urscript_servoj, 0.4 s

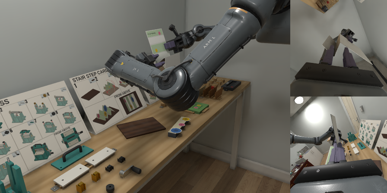R joints 47 42 -58 90 -32 42 -112, 523 -31 1199, -1 100 0, 93 0 -36, 0. L joints 26 37 -26 89 -65 38 -18, 481 93 1158, 0 -100 0, 73 0 69, 32. Torso joints 658. Base. Camera -124 979 1396, 57 -74 -35, -80 -60 -3
servoj([0.8256, 0.7367, -1.0119, 1.5710, -0.5646, 0.7399, -1.9549]) # right
rq_move(255) # right
servoj([0.4563, 0.6502, -0.4545, 1.5564, -1.1290, 0.6557, -0.3168]) # left
rq_move(168) # left
set_torso([0.658])
set_base([0.000, 0.000, 0.0000])

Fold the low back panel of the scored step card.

rq_move(251) # right
servoj([0.4576, 0.6809, -0.4486, 1.5441, -1.1450, 0.6925, -0.3305]) # left
set_base([0.000, 0.000, -0.0001])
